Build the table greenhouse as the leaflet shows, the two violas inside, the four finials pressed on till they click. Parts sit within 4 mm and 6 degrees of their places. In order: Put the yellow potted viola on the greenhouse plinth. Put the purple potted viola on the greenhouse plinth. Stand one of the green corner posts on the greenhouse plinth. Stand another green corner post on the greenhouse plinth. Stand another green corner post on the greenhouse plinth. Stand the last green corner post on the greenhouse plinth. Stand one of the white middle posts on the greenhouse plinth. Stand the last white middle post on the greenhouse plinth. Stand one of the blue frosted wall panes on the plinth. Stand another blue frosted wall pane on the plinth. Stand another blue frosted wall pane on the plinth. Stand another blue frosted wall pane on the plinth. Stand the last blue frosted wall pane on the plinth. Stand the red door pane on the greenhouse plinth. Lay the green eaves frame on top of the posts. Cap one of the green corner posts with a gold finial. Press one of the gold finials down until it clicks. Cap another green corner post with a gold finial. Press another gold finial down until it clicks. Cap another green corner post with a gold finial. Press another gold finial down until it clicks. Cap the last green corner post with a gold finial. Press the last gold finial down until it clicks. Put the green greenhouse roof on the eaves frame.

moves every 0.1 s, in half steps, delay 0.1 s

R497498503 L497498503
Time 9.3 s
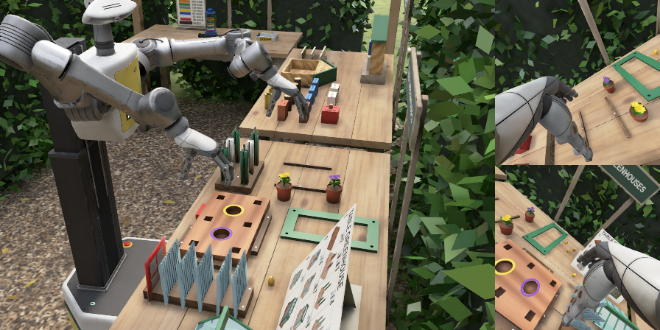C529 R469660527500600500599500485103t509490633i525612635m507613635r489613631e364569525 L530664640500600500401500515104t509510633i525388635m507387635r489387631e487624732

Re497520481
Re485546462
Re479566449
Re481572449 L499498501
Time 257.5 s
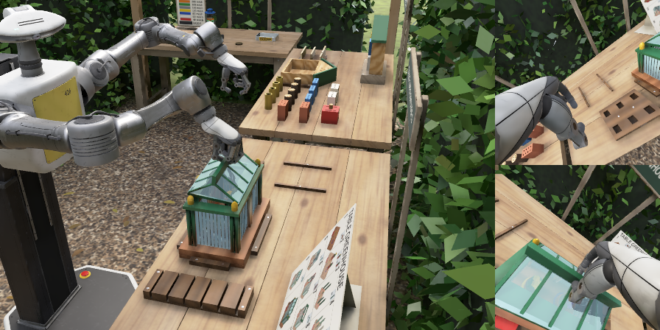C529 R480668560491600500595508470000t518539622i520562624m507549567r489547560e409616492 L485656673498600499404498527020t516474622i517424624m506453580r489457571e396615741

R496504498498500491500t499511496
R487506501498500489500t499511496
R486506502499500490500t499511496
R489504502499500493500t499511495
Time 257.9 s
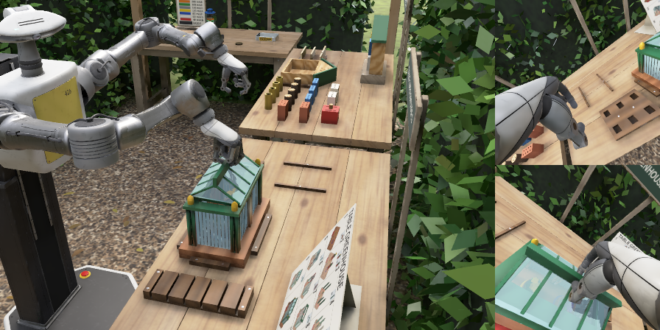C529 R480670560498600498596501470000t518539622i519562624m507549567r489547560e408618491 L485656673498600499404498527020t516474622i517424624m506453580r489457571e396615741

R493502501t499511495
Rt499511496
Rt499511496
Rt499511496
Rt499505498i501494498
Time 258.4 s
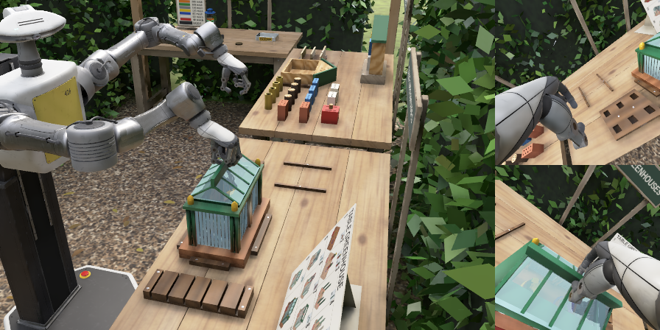C529 R480671560500600498596499470001t518538622i519562624m507549567r489547560e408619491 L485656673498600499404498527020t516474622i517424624m506453580r489457571e396615741

Rt500500499i500499500
R497500500500498500500t500499500i500501500
hold
R497498497t500499500i500501500
R497494497i500501500
R496486498t499495500i499505500m500500501
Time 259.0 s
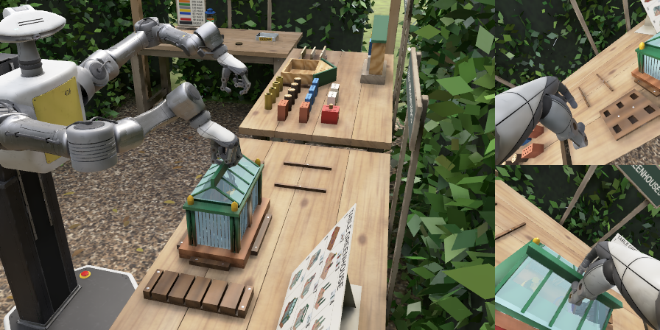C529 R480671560500600498596499471003t517537622i519564625m507549567r489547560e408619491 L485656673498600499404498527020t516474622i517424624m506453580r489457571e396615741

R497474500t499492500i499509499m500499506r500498505
R497460500t500498500i500503499m500498507r500497507
R497446497t500497500i500503499m500498508r500497507
R490444482t499495500i499504500m500500506r500499505
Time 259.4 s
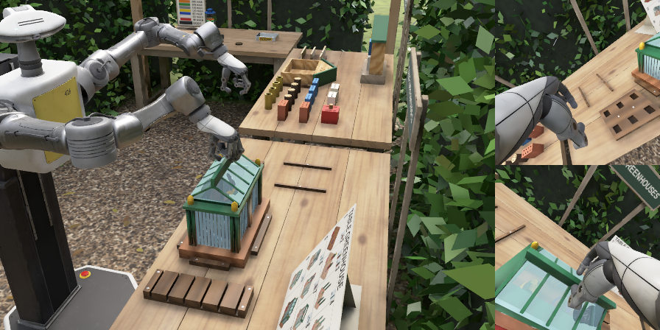C529 R480664560500600498596499471010t517532622i518570624m507547575r489544567e407615491 L485656673498600499404498527020t516474622i517424624m506453580r489457571e396615741

R475456460t499491500i499508500m500500505r500500504
R462466434t498489500i499510500r500500503e457476450
R451470412t498489503i499510501
R444470402t498490505i499510505m500500501
